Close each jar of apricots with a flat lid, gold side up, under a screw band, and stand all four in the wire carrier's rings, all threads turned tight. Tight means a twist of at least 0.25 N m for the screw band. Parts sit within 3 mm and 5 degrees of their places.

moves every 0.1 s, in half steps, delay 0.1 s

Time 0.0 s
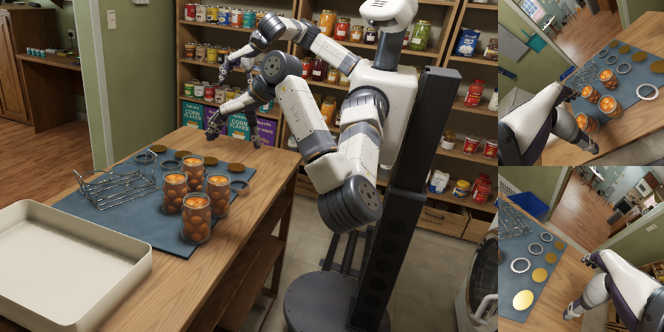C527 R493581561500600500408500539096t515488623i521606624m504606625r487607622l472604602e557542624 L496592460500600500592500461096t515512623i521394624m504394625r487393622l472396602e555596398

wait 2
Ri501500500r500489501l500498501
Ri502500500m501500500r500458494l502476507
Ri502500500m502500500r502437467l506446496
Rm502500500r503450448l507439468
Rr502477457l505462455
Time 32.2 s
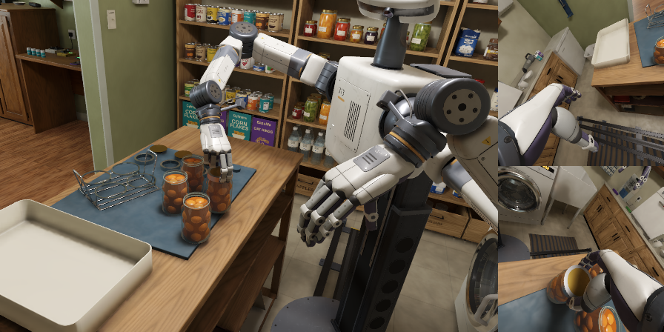C527 R487624475500600500545500411065t517507625i524587625m506587625r490543556l478542550e496546568 L537582360499600504597500523095t515507625i521398625m504396625r488397622l472399603e622587344

R499492498500398500500 L459520531534500506500t500502499i500499500m500501500l501501501
R501494498500394500500t500528497m500485498 L455522537537500509500t500503499i500499500
R502496499500392500500 L457524539539500510500
R502494499500392500500e477504403 L456524541539500510500l499500500
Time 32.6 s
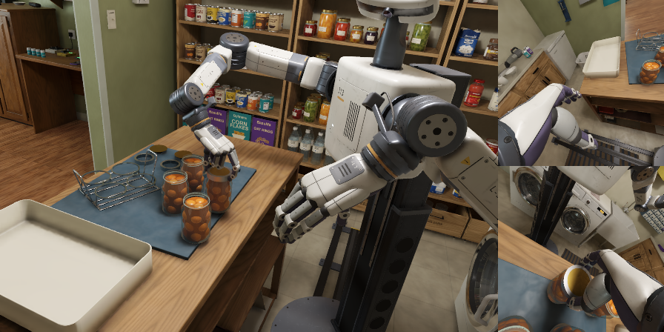C527 R486624475500600500593500463065t516507625i524587625m506587626r490543556l478542550e489553556 L528587368494596527597500523094t515507624i521398626m504398625r488397622l473399604e621587344

R502494501502394501500 L456524541539500510500l499499500
R500496500502394501500t500531496i498487500m501483497 L454526540538498512500
R500496500502392501500t501534494i498485499m501482496 L454526540538498512500
R502494501501390502500t501535494i498484499m501481496e500484433 L454526540539500510500e499496498
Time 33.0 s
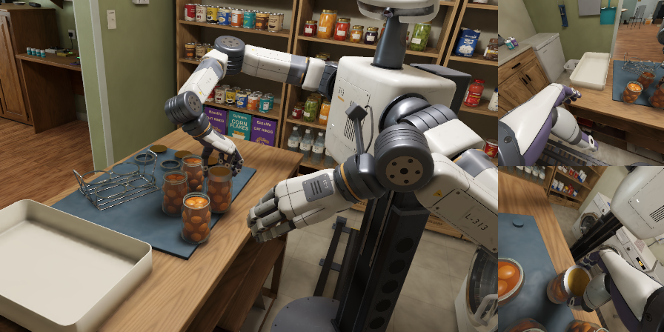C527 R486624475500600500593500538065t516507625i523587626m506587626r490543556l478542550e486554538 L518591378488585552597500523096t515508624i521398625m504397625r488397622l472398604e621588344

R502494501499392502500t501537493i498483499m501480496e507458437 L454524540539500510500e493492496
R502494501499392502500e510452447 L456526543539500510500
R499494502501394502500t501536494m501481496 L455526545538500512500
R500496500502402501500t501535494i498484499 L453526544539500510500
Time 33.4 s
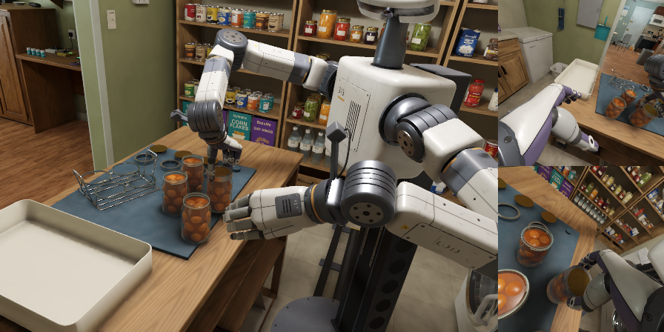C527 R486624475500600499530501595065t516507625i524587626m506587626r490543556l478542550e487547525 L507597388483564575598500522096t515508624i521398625m504397625r487397622l472399604e619586343

R499494502502414501500e507476492 L451526544539498510500
R500478500500444500500t501534494m500482496 L452524542533498508500
R502462501500472500500 L452522542531498509500e455550505
R500442500500484500500t501533494i498485499 L444518546527498508500e444588519
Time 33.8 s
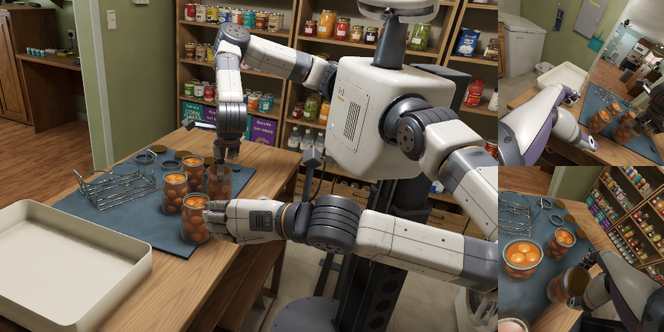C527 R486622475500600500488500599065t515507625i524587626m506587626r490543556l478542550e488544524 L498601396480545587597499522096t515508624i521398625m504397625r487397622l472399604e613585341

R496420501500478500500e519440514 L431520561525500506500
R485402502500470500500t501532495e531416516 L418514569522500504500
R474400504500464500500t501530496i498486500m501483497e543402517 L413508574515500505500
R461410505500462500500t500528496i498487499m501485497e544412522 L413502574
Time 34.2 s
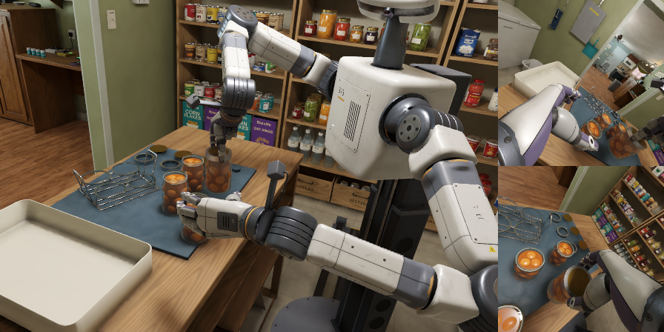C527 R484606475500600500470500595065t515507625i523587626m505587626r490543556l478542550e492532526 L483603409479528594597499522096t515508624i521398625m504397625r487397622l472399604e598604346

R448426507500462500500t500526497i498488500e539432524 L413500572502498501500
R435444507500462500500e525460528 L412498569
R422458508500460500500t501528496e510484535 L410498569
R414472509500460500500t501532495i498485499m501483496e500502535 L411498567
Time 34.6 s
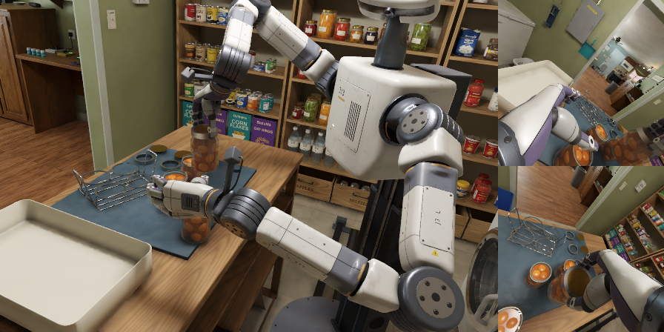C527 R473592477500600500445500584066t515507625i523587626m506587626r490543556l478542550e499518532 L465603425479525594598500522096t515508624i521398625m504397625r487397622l472399604e576613354

R402484512499460502500t501534494i498484499m501482496e493514536 L410500569
R396494512499460502500m501481496e485530535 L412498569
R394500512499462502500e482536532 L413498567
R392502511499462502500m501482496e484534526 L411498567
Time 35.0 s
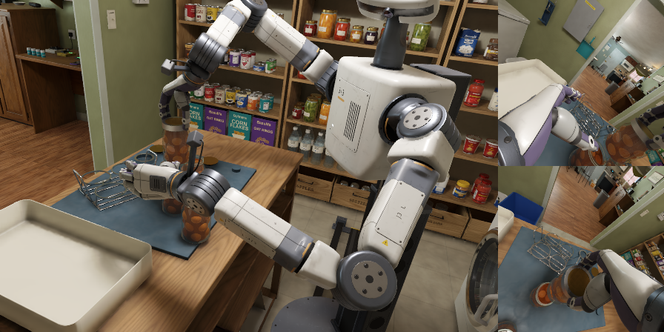C527 R452590479500600500424500565065t515507625i523587626m506587626r490543556l478542550e498521539 L446603439479526594598500522096t515508624i521398625m504397625r487397622l472399604e556616366

R390502510499460502500e486530519 L412498569
R390502510498460501500t501531495i498485499e485532514 L416498571
R392502511498462501500t501530496i498486499m500484497e485534508 L422502572
R405502511499466502500t501528496i498487499 L434508572
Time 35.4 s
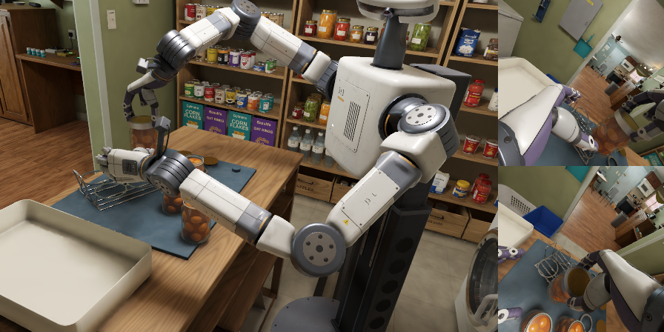C527 R426592482501600500407501538065t515507625i524587626m506587626r490543556l478542550e493530543 L426603456479526594598500522096t515508624i521398625m504397625r487397622l472399604e535612386

R422500508499472502500t501527497i498488500m501485497 L449512572
R449498503499480502500t501526497 L463514572
R475494499m501486497 L475518574
R497494497498496501500t501528496i498487499m500484497 L482516572
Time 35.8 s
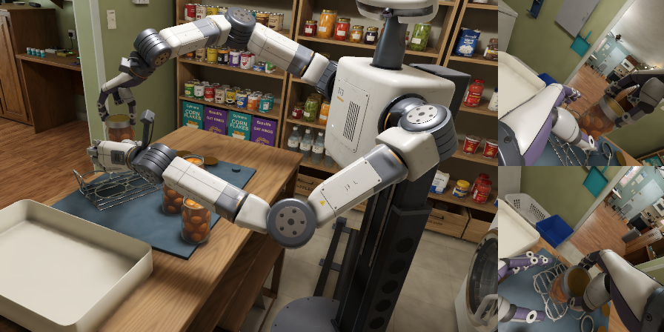C527 R414593484501600501403500524066t515507625i523587626m506587626r490543556l478542550e491534542 L417606470479526594597499522096t515508624i521398625m504397625r487397622l472399604e528610397

Rt502533495i498485499m500482496 L487516563
Rt502534495i498484499 L490512547
Rt502533495 L495506524
Ri498485499
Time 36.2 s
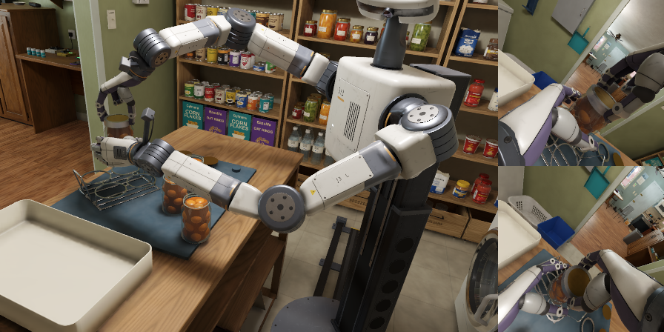C527 R414593483500600500403500523065t515507625i523587626m506587626r490543556l478542550e491535542 L414609482478526594597500523096t515508624i521398625m504397625r487397622l472399604e524609408

L502498499
hold
hold
Rt501532495
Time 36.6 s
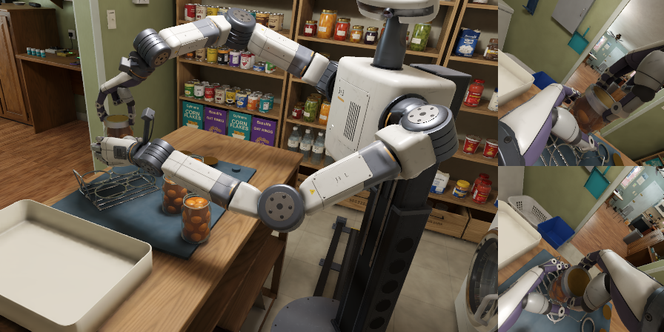C527 R414593483500600500403500523065t515507625i523587626m506587626r490543556l478542550e491535542 L414609482478526594597500523096t515508624i521398625m504397625r487397622l472399604e524609409

hold
hold
R504492499
hold
L504498501
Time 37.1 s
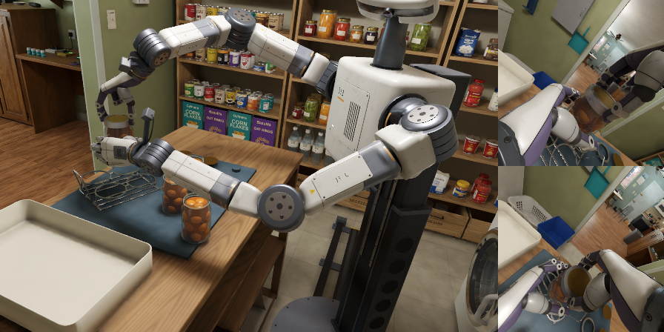C527 R414593483500600500403500523065t515507625i523587626m506587626r490543556l478542550e491535542 L414609482478526594597500523096t515508624i521398625m504397625r487397622l472399604e524609409

hold
L502498501
Rt501531496i498486500m501483497 Lt500497500i500502500m500503500r500504500l500502501
L501498502t500493501m500501500
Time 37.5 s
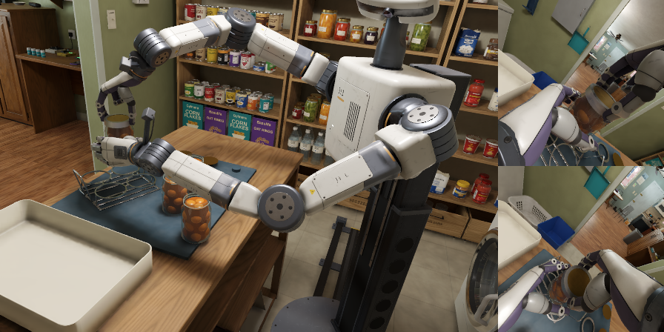C527 R414592483500600500403500523065t515507625i523587626m506587626r490543556l478542550e491534543 L414609482478526594597500523095t515508624i521398625m504397625r487397622l472399604e524609409

L501498504t500497500i500501500m500502500r500502500l500501500
Rt502533495i498485499m501482496 L501498504t500488500i500511500m500512500r500512500l501507503
Rt502536494i498483499m500481496 Lt500489500r500512500l501506503
Rt502537493 Lt500490500i500510500m500512500r500512500l501509504
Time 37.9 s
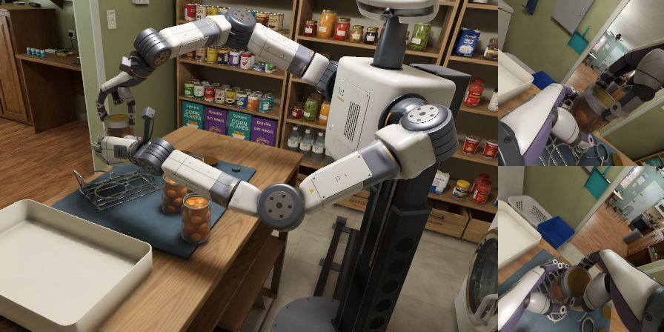C527 R414592483500600499403500523065t515507625i524587626m506587626r490543556l478542550e491534543 L414609483478526594597500523078t515499625i521407626m504406625r488407622l472404606e524609410

Rt502536494m500480496 L500498500t500503500i500497500m500501500r500499500l500508502
Lt500485500i500504500m500502499r500501500l500504501
Lt501468497i500513500m500506499r500503500
Lt503456493i499521499m500511499r500506500
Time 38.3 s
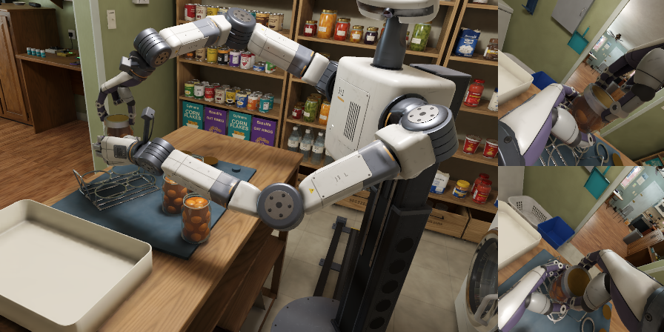C527 R414592483500600499403500523065t515507625i524587626m506587626r490543556l478542550e491534543 L414609483478526594597500523072t515497624i521410626m504409625r487410622l473412609e524609410

R502494499500502500500 Lm500513499
R504494499500518500500t501534494m501481496 Lt503458492i499522498m500515498r500507500l500502500
R504494501500536500500 Lm500515499
R504494499500534500500 Lt503459493i500521499m501514499
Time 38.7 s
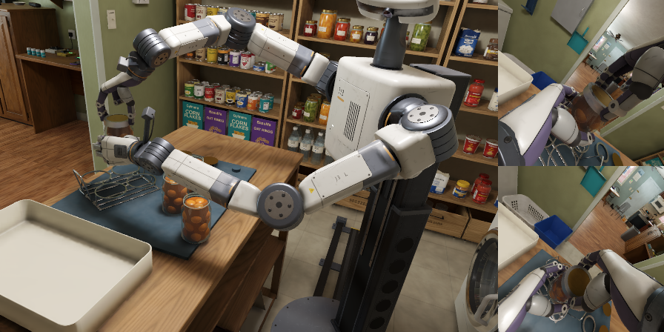C527 R414592483500600499405500530065t513507625i524587626m507587626r490543556l478542550e491534541 L414609483478526594597500523070t515495624i521411626m504410625r487410622l473413609e524609410

R502494499t507532495i497485499 Lt503460493i500520499
Rt510531496m499481496 Lt503462494i499519499m500512499
Rt512530496i497486499 Lt503463494i499518499
Rt512529496i497487499m499482496 Lt502468496i499515500m500510499r500505500
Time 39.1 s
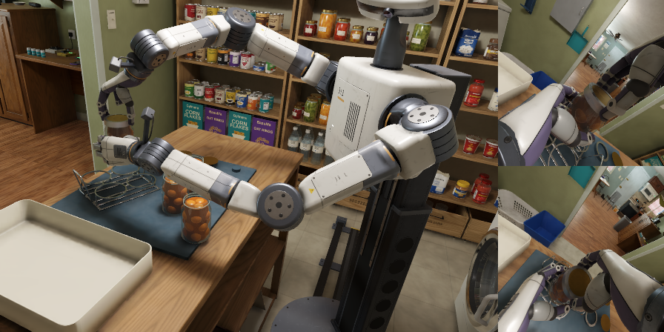C527 R414592483500600499408500540065t510507624i524587626m508588626r490543556l478542550e491534538 L414609483479526594598500522070t515495624i521411626m504410625r487410622l473413609e523609410

Lt501487500i500506500m500504500r500502500
Rt511533495i496485499m498481496 Lt500501500i500499500m500499500r500499500l500499500
Lt500503500i500497500m500497500r500497500l500497500
Lt501504500i500495500m500495500r500495500
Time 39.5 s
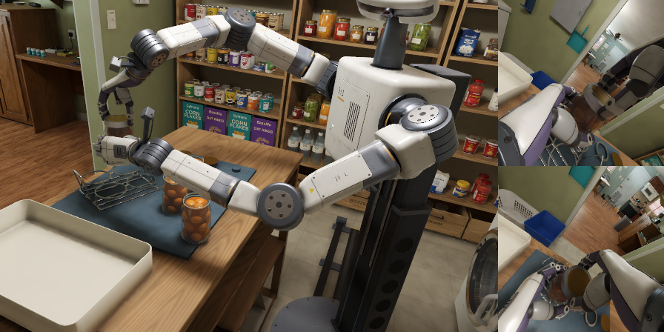C527 R414592483500600499408500540066t517506625i523587626m506586626r490543556l478542550e491534538 L414609483479526594598500522073t514497624i521409626m504409625r487409622l472412609e523608410

Rt501533495m500484497 Lt501508500i500492500m500492500r500493500l500492497
R502494499500502500500 Lt501506500i500496500m500496500r500495500l500492497
Rt497533495i499485499 Lt500503500
L502498499t500503500i500497500m500496500r500496500l500494497
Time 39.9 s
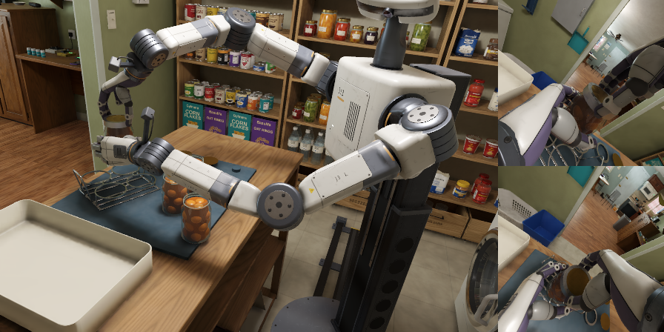C527 R414592483500600499409500542065t521506625i522587626m505585626r490543556l478542550e491534537 L414609483478526594597500523087t515505624i521403626m504402626r487402622l472403606e524609410

Rt496532495i500486499m502485497 L507494483t500504500i500495500r500495500l500496498
L511488464
L519482439
L526478420e525506430
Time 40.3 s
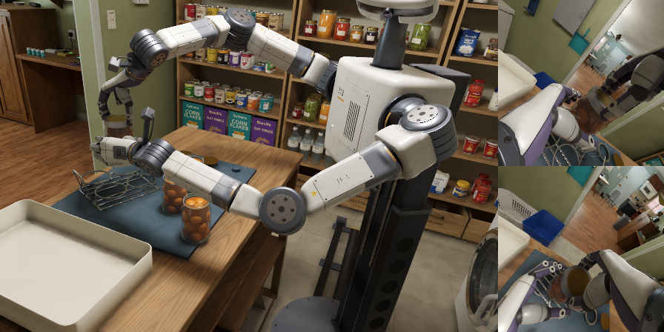C527 R414592483500600499409500542065t516507625i524587626m506587626r490543556l478542550e491534537 L416607476478526594597500523095t515509624i521399626m504398626r487397622l472399604e525610404

R493494504500494500500t500530496 L546478412499496502500
R480494511502488501500 L564480419500494500500
R463494520502482501500 L584488436500490500500
R451492525500476500500 L598494454502488501500
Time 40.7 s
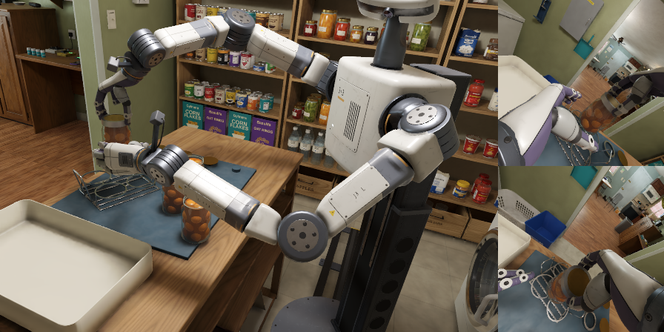C527 R411592484500600500407500536066t516507625i524587625m506586626r490543556l478542550e491535538 L425603461474526593596500527095t515509624i521399626m504398626r487397622l472399604e532613391

R441494530498470499500 L607498466502488501500
R438494533499468502500 L607500470500486500500
R438494531499468502500 L607500470500486500500
R443494529499470502500t500532495 L605500469502486501500
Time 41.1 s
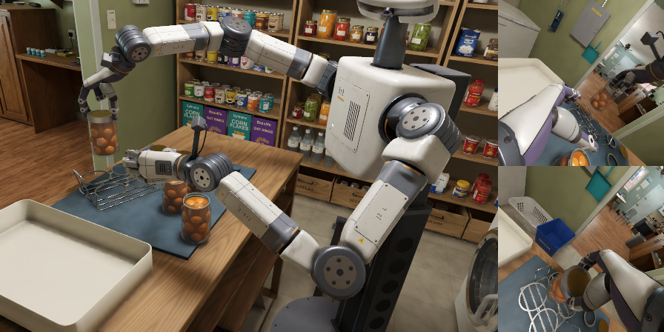C527 R399592491501600500401501516066t516506625i524587625m506586626r490543556l478542550e489540539 L446603453465526590593500537095t515509624i521399626m504398626r487397622l472399604e550625382

R454494521499476502500 L603500471502486501500
R464492516499482502500 L601502472500488500500
R481492509499490502500 L585500476500490500500
L567500481500492500500
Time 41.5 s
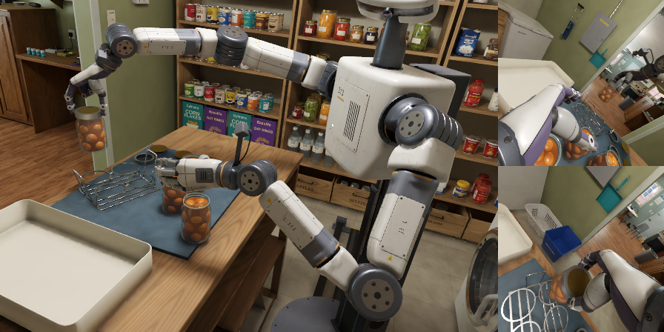C527 R389592495500600499400500500066t515507625i524587625m506587626r490543556l478542550e487547536 L467604446456526586589500546095t515509624i521399626m504398626r487397622l472399604e569634379

L538500491
hold
hold
Rt501531496 L500500500
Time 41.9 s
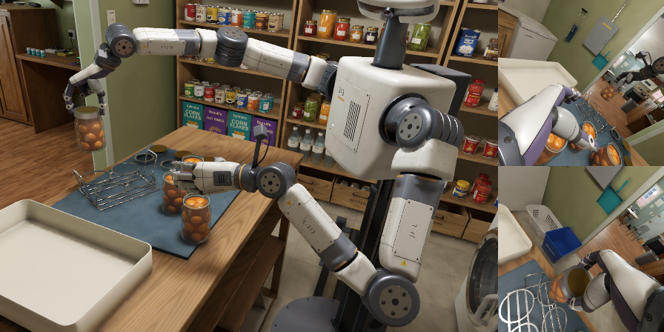C527 R389592495500600499400500499066t515507625i524587625m506587626r490543556l478542550e487547535 L473604445454526585588500548095t515509624i521399626m504398626r487397622l472399604e577636378

hold
hold
hold
Rt502532495m500483496
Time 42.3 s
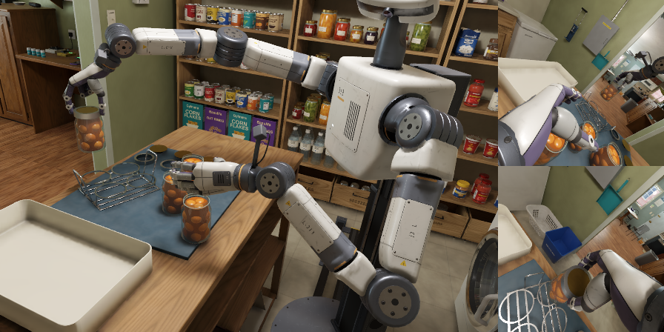C527 R389592495500600499400500499066t515507625i524587625m506587626r490543556l478542550e487547535 L473604445454526585588500548095t515509624i521399626m504398626r487397622l472399604e577636378

Rt502534495i498485499m500482496
R502492501
hold
R504492499500498500500
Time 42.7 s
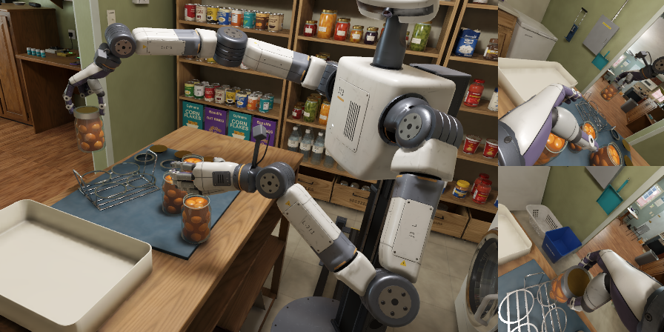C527 R389592495500600499400500500065t515507625i524587625m506587626r490543556l478542550e487547535 L473604445454526585588500548095t515509624i521399626m504398626r487397622l472399604e577636378

hold
R502494501
hold
hold
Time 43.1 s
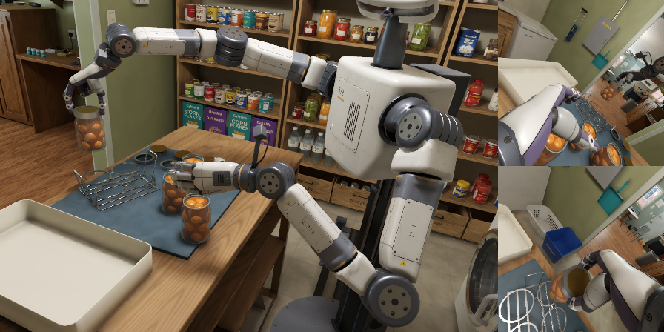C527 R389592495500600499400500499065t515507625i523587625m506587626r490543556l478542550e487547535 L473604445454526585588500548095t515509624i521399626m504398626r487397622l472399604e577636378

Rt502533495m500483496
hold
R502496499
R504512499
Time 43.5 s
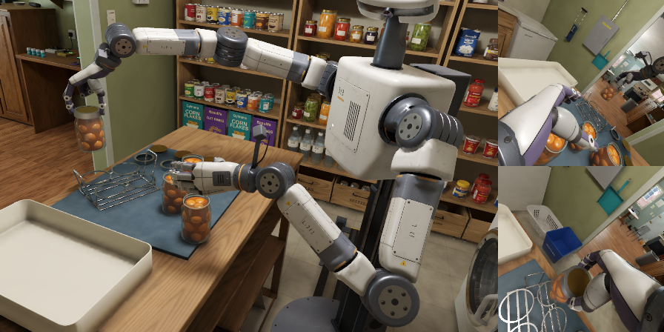C527 R389592495500600499400500499065t516507625i523587625m506586626r490543556l478542550e487547535 L473604445454526585588500548095t515509624i521399626m504398626r487397622l472399604e577636378

R504536499
R504566499
R502584499498500499500
R504582499
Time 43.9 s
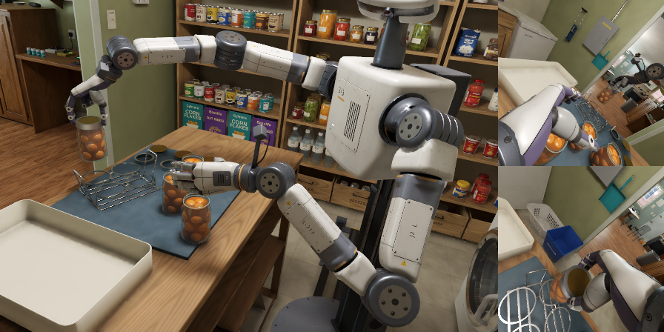C527 R389603495500600499400500499065t516507625i523587625m506586626r490543556l478542550e486550537 L473604445454526585588500548095t515509624i521399626m504398626r487397622l472399604e577636378

R502566501
R502554501
R504548499
R502540499
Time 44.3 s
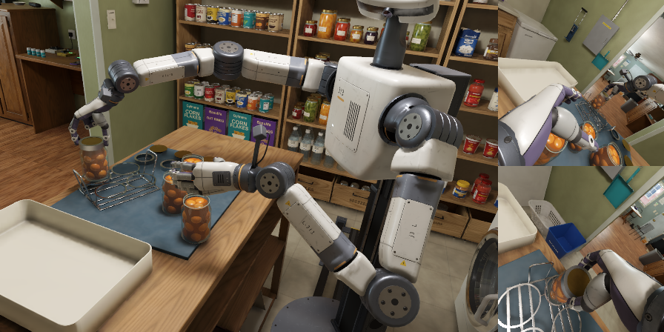C527 R389618495501600499400501499065t516507625i523587625m506586626r490543556l478542550e485558538 L473604445454526585588500548095t515509624i521399626m504398626r487397622l472399604e577636378

R502532501t501532495i498486499
R502524501
R502520499t500526497i499489500m501487498
R502510499t500510500i500496500m500495499
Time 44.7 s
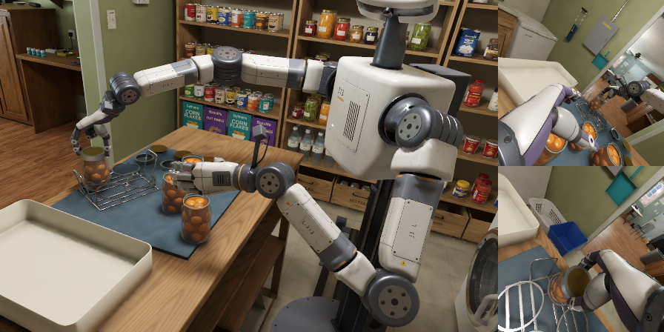C527 R389626495500600498400500499065t516506625i523587625m506586626r490543556l478542550e485562537 L473604445454526585588500548095t515509624i521399626m504398626r487397622l472399604e577636378

Rt500499500i500501500m500501500
Rt500497500i500503500m500503500
R502500501501500498500t500496500i500505500m500504500
Rt500494500i500507500m500507500r500499502l500499501
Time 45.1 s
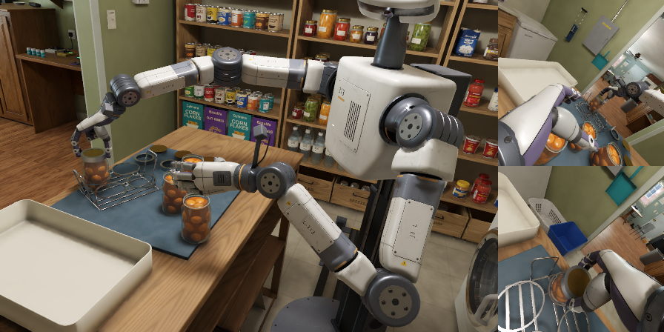C527 R389626495500600498400500499072t516503625i524590625m506590626r490543556l478542550e485563537 L473604445454526585588500548095t515509624i521399626m504398626r487397622l472399604e577636378

Ri500504500m501505500r500498506l501498505
Rt500498500r500499505l500498504
R500502500r500499503l501499506
Rr500498504
